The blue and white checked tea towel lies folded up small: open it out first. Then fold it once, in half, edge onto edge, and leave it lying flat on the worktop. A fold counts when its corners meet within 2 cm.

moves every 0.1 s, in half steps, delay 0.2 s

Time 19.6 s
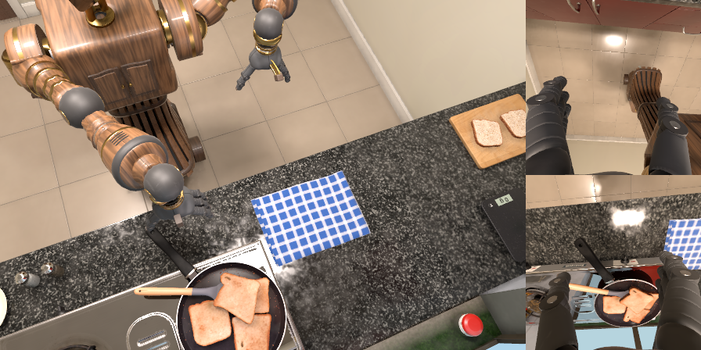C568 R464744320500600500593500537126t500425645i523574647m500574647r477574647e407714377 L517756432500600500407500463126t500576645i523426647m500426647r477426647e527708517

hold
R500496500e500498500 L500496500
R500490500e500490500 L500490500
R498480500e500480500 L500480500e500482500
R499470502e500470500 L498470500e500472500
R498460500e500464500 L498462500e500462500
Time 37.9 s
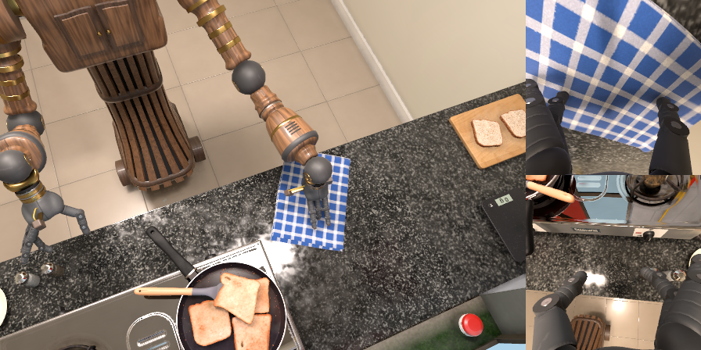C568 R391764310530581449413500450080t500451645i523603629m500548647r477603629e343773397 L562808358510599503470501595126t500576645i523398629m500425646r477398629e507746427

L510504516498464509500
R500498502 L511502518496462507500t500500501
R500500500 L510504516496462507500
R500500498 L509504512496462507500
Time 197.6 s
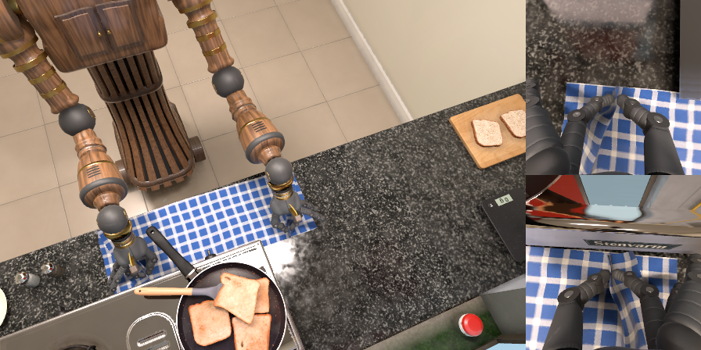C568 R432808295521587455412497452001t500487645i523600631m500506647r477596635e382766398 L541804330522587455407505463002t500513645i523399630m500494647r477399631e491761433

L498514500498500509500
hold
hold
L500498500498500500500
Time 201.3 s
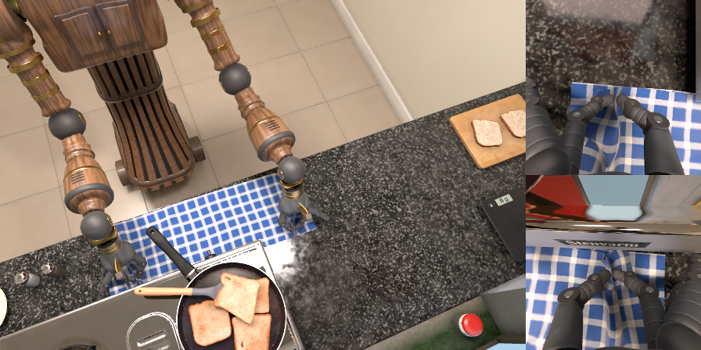C568 R426808292526587457412502452001t500487645i523601631m500506647r477596635e375767395 L547807331516587453407497463002t500513645i523399630m500494647r477399631e496760434

R505502505t500480499m500529498r500503497 L494502499t500520499m500474499r500499499
R505502503m500523498 L494502499m500481498
Rm500517497 L498502499m500486498
R498502500t500496500r500503497 Lm500490498
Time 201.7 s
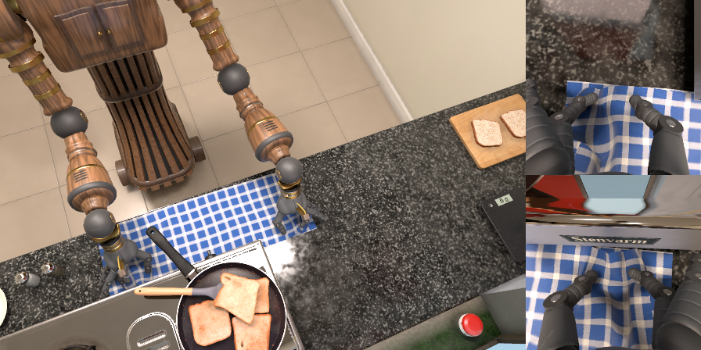C568 R427809293526587457412502452051t500465646i523603629m500534647r477602630e377767396 L545808331516587453407497463052t500536646i523398629m500466647r477398629e495760434

R494500499t500496500m500508499 L504500499m500494499
R492500500t500496500m500505501 L504500501m500497500
R492500500t500496500m500502502 L504498501m500500501
R491500498t500503500m500495502r500502498 L504498501m500501501
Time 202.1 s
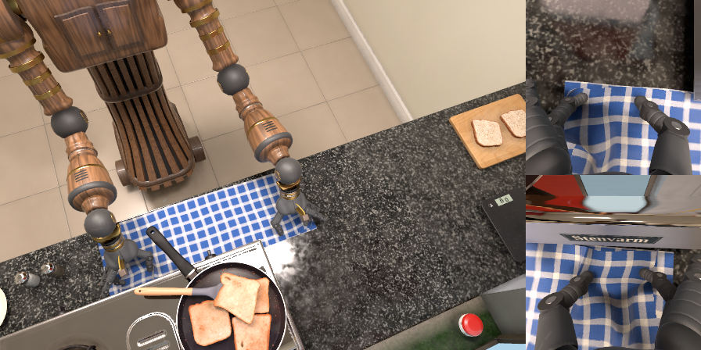C568 R427809293526587457412502452069t500460645i523603629m500547644r477600631e376767396 L545808331516587453407497463070t500541645i523398629m500454645r477398629e495760434

R489502499t500508499i500497503m500488501r500499500 L505498503m500503501
R491502498t500513498i500494505m500481499r500497503 L504500501m500503501
R496502499t500498500i500500499m500498501r500503498 L506500501m500504501
R496502499i500502498 L506500501m500504501
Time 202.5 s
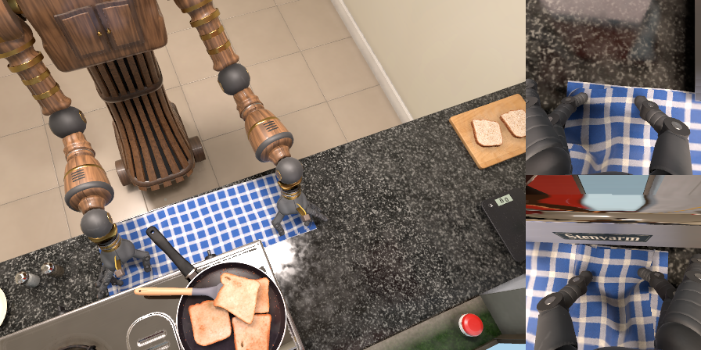C568 R424809293526587457412502452064t500460645i523602630m500542646r477599632e375768396 L546808331516587453407497463069t500541645i523398629m500455646r477398629e496760434

R496502499m500508501 L504500501
R494502499m500507501r500504497 L504500501m500502500
R491502498m500506501 Lm500501500
R489502499m500506501 L504500499
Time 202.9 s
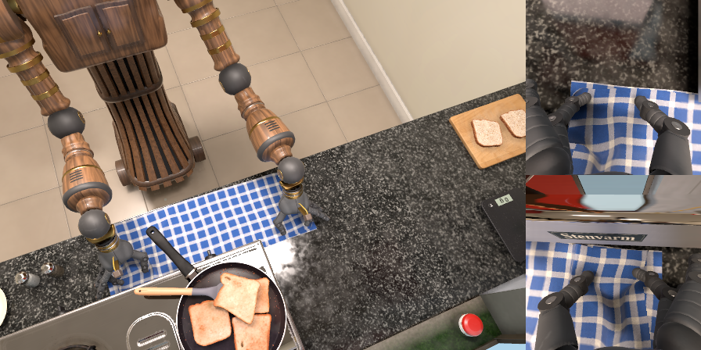C568 R424809293526587457412502452059t500460645i523602629m500537646r477600632e374768396 L547808331516587453407497463063t500541645i523398629m500460647r477398629e496759434

R487502497
R489504497 L504500499
Rm500506500 Lm500498501
hold
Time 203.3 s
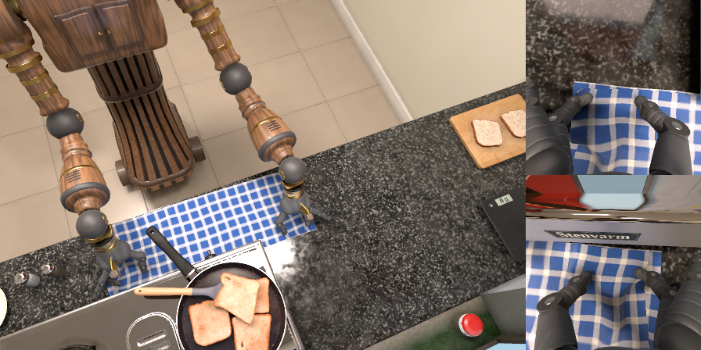C568 R422809292526587457412502452062t500459645i523603629m500539647r477603629e373768396 L548808331516587453407497463062t500541645i523398629m500462646r477398629e497759434

hold
Lm500498500
R499502502 L500500502m500497500
R499502502m500505501 L500500502
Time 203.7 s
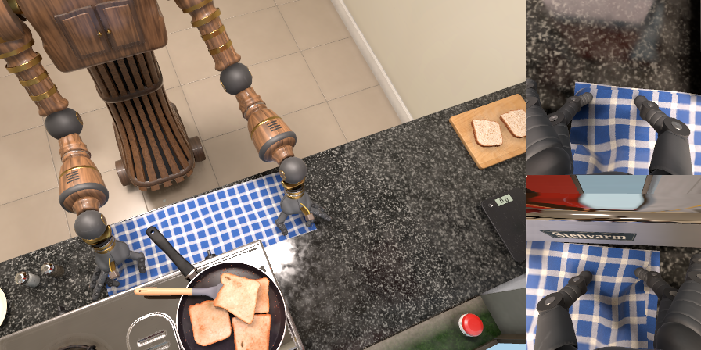C568 R421809292526587457412502452063t500459645i523603629m500540646r477603629e372768395 L548808331516587453407497463062t500541645i523398629m500462647r477398629e497759434

hold
R497504497 L499502496m500497500
hold
Rm500503500 L497500497
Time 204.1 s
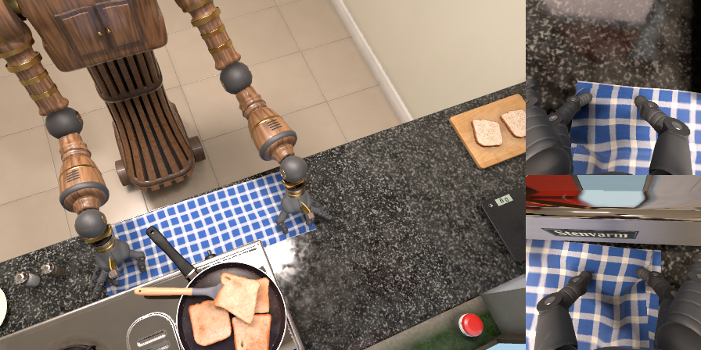C568 R421809293526587457412502452065t500459645i523603629m500542647r477603629e372769396 L549808332516587453407497463063t500541645i523398629m500460647r477398629e497759434

L500500498
hold
R504502501m500503501 L502500500
R511502503 L504500499
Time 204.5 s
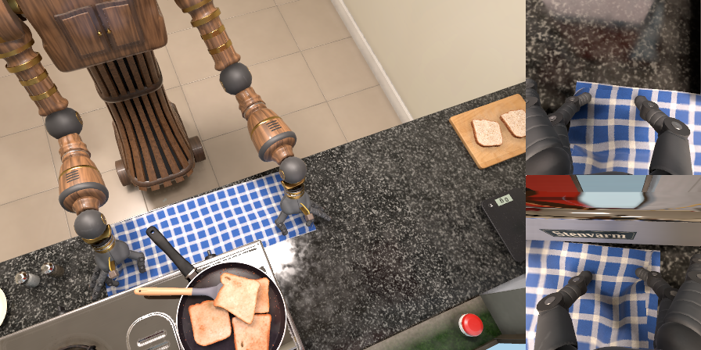C568 R421809292526587457412502452064t500459645i523603629m500541647r477603629e372769396 L548808331516587453407497463064t500541645i523398629m500459647r477398629e497759433

R514502505 L505502495
R516502506 L504502493
R518504506m500498500 L502500491m500499500
R516504506 L502500493
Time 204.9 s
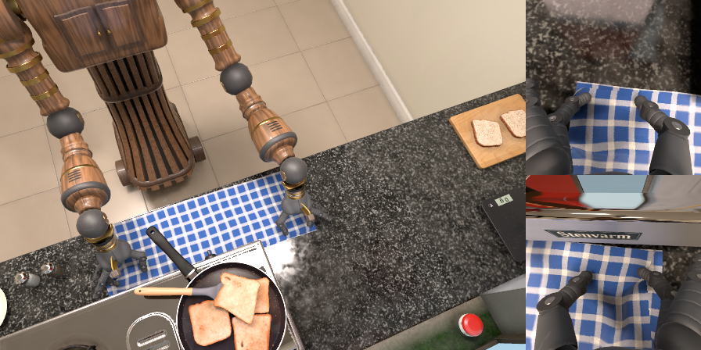C568 R423809293525587457412502452068t500459645i523603629m500545647r477603629e374768396 L549808330516587453407497463065t500541645i523398629m500459647r477398629e497758432

R516504506m500495500 L502500493m500501500
R516502504m500495500 L505500495
Rm500494500
Rm500494499 Lm500501500
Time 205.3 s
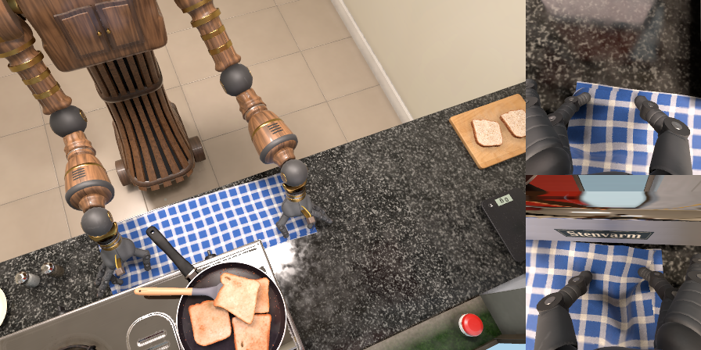C568 R425809294525587457412502452068t500459645i523603629m500545647r477603629e376768397 L549808329516587453407497463065t500541645i523398629m500458647r477398629e497757431

hold
R500502502m500495500
L500502500
hold
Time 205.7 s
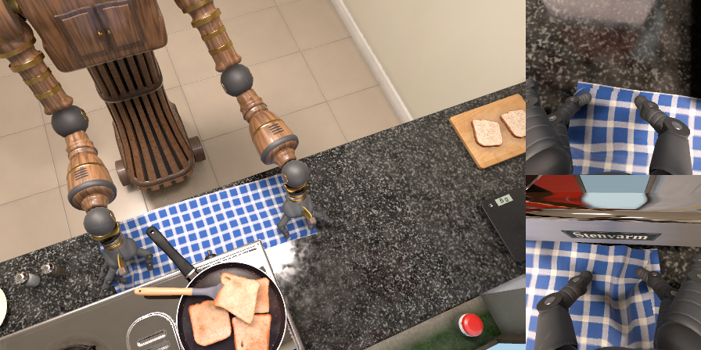C568 R427809294525587457412502452063t500459645i523603629m500540646r477603629e376768397 L550808329516587453407497463064t500541645i523398629m500460647r477398629e498756431

R500502500m500498500 L498500499
R498502499m500499500
R496502499 L501500498
R494502499m500501500 L504500501
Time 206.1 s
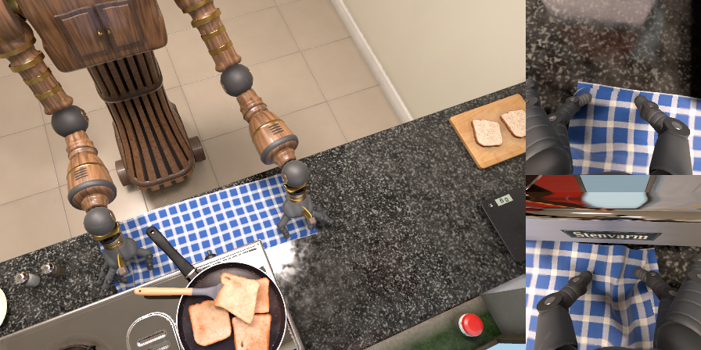C568 R426809294526587457412502452061t500459645i523603629m500538646r477603629e376768397 L549808328516587453407497463064t500541645i523398629m500460647r477398629e498756431

R489502497m500502501 L507498502
R486502493 L510498500
R483502490m500503501 L513500493
R481502490 L513500493
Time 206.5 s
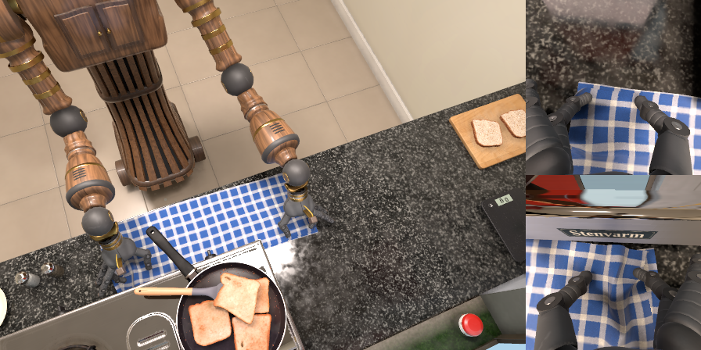C568 R425809294526587457412502452060t500459645i523603629m500537646r477603629e375768397 L551808329516587453407497463063t500541645i523398629m500461646r477398629e498756431

R482502492m500504501 L514500497
R484502496m500505501 L517500502
R489502497 L519498503
Rm500506500 L517500502
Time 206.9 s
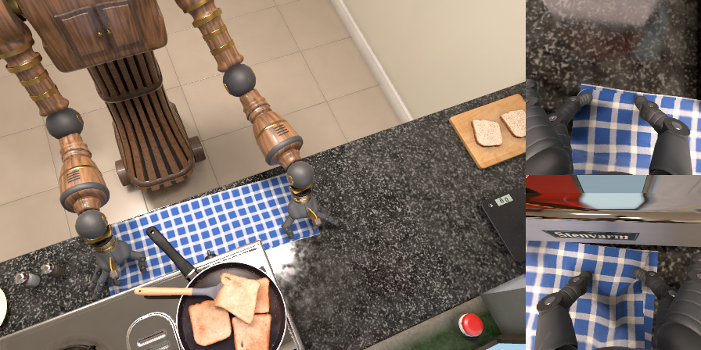C568 R421809292526587457412502452060t500459645i523603629m500537647r477603629e372768395 L554808328516587453407497463062t500541645i523398629m500461646r477398629e500753429

R498498499m500506500 L513498503
R500494498 L510494506
R498484499 L507484511
R492474500 L500476518
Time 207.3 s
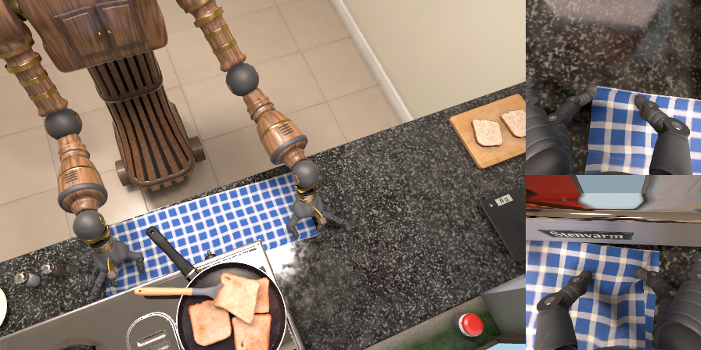C568 R420809292526587457412502452064t500459645i523603629m500541647r477603629e372769395 L557808329516587453407497463063t500541645i523398629m500460647r477398629e502752428

R479470499m500499500 L491464531
R466472496m500497500 L484456543
R459482492 L477464547
R465494490 L479478542
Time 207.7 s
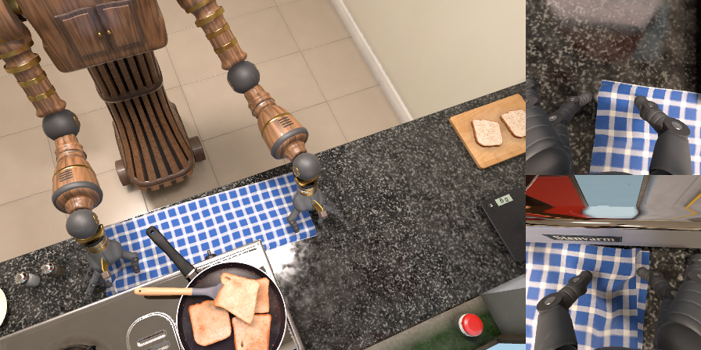C568 R417804292526587457412502452066t500459645i523603629m500543647r477603629e370769395 L556802333516587453407497463063t500541645i523398629m500460647r477398629e502755433

R482498492 L490490525
hold
hold
hold
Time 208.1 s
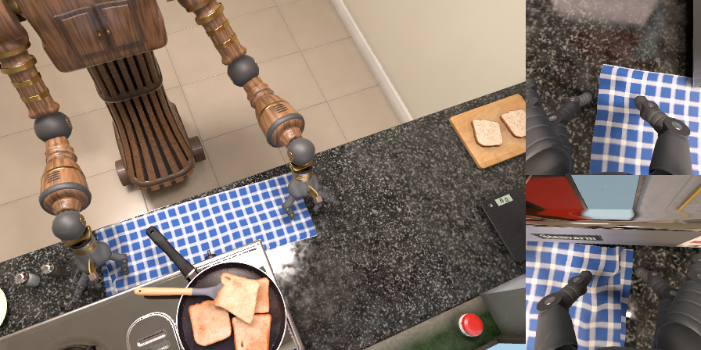C568 R411802290526587457412502452064t500459645i523603629m500540647r477603629e365769393 L553797341516587453407497463063t500541645i523398629m500460647r477398629e503761443

hold
R496500501
R494500501 L495500497
R492500500 L495500495
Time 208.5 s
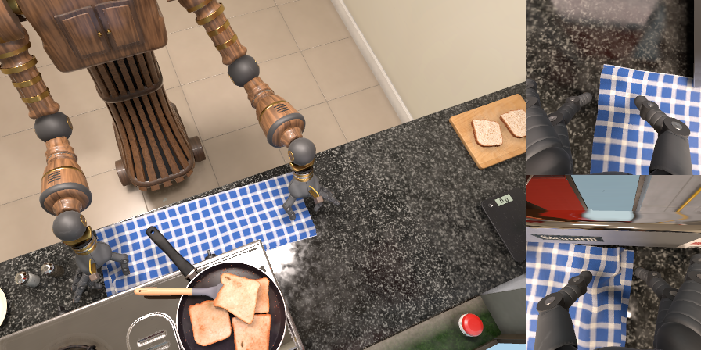C568 R411802290526587457412502452064t500459645i523603629m500540647r477603629e365769393 L553797341516587453407497463063t500541645i523398629m500460647r477398629e503761443

hold
R498498500 L498496500
R498500500 L497498497
L499500496
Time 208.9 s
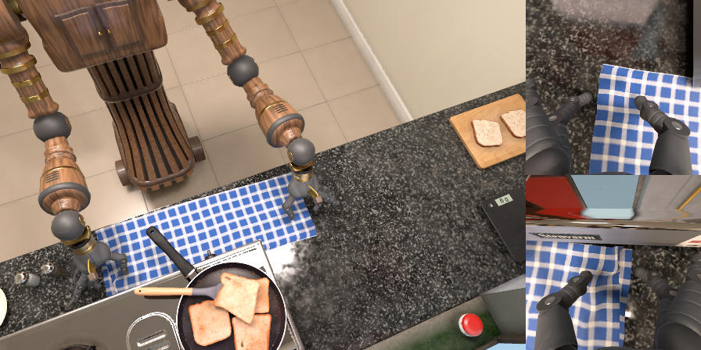C568 R410802290526587457412502452064t500459645i523603629m500540647r477603629e364769393 L553797341516587453407497463063t500541645i523398629m500460647r477398629e502761442

R500502498
R507512494
R513522493
R517524494 L500500500
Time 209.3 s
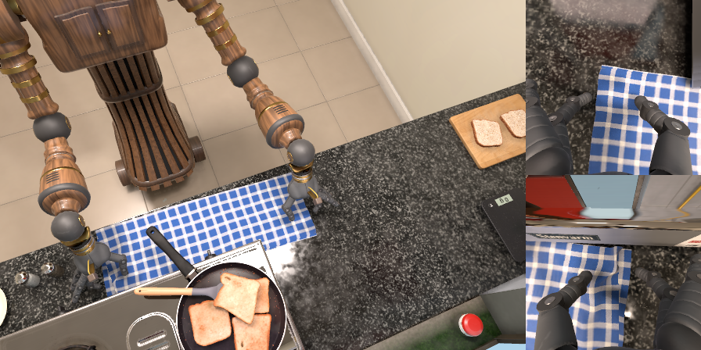C568 R411803289526587457412502452064t500459645i523603629m500540647r477603629e364769392 L552797340516587453407497463063t500541645i523398629m500460647r477398629e502760442

R519520495 L500500500
R520512497 L500500502
R516506500
R516502504
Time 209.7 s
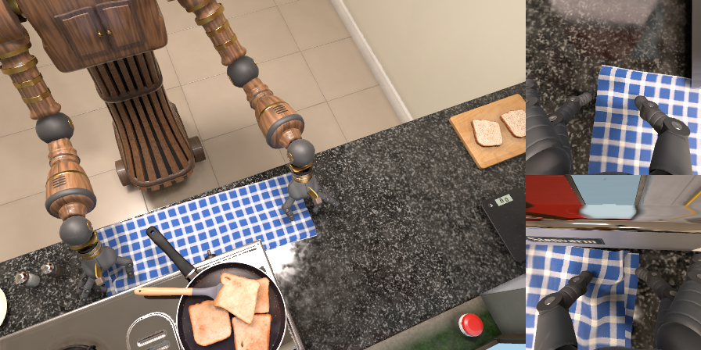C568 R415808288526587457412502452064t500459645i523603629m500540647r477603629e367768392 L552798340516587453407497463063t500541645i523398629m500460647r477398629e502761442

R514500507 L500498500
R510498508
R510500506 L498498500
R513502503 L500500502
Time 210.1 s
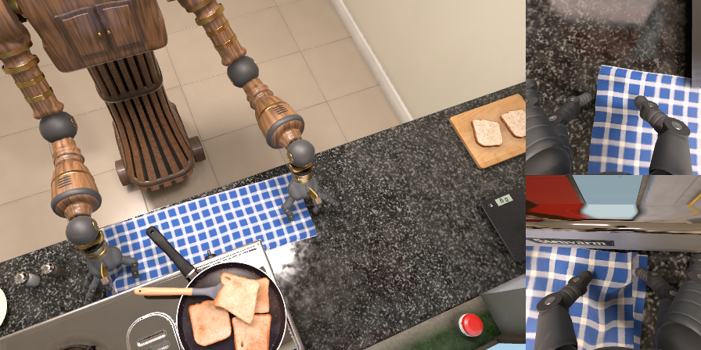C568 R417808289526587457412502452064t500459645i523603629m500540647r477603629e369768393 L552798340516587453407497463063t500541645i523398629m500460647r477398629e502760442

R511504501
hold
R500502502
hold
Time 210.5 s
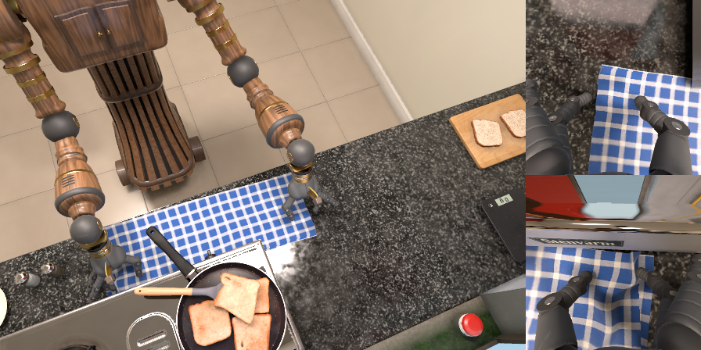C568 R419809289526587457412502452064t500459645i523603629m500540647r477603629e371767393 L552798340516587453407497463063t500541645i523398629m500460647r477398629e502761442

hold
hold
hold
R496500501 L498498499
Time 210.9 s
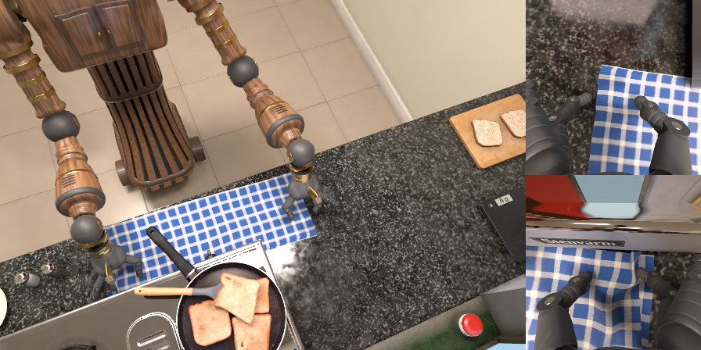C568 R419809289526587457412502452064t500459645i523603629m500540647r477603629e371767393 L552798340516587453407497463063t500541645i523398629m500460647r477398629e502761442

Rm500499500
R498500500 L500498500
R498500499 L500500498
R498498499m500499500 L493506498
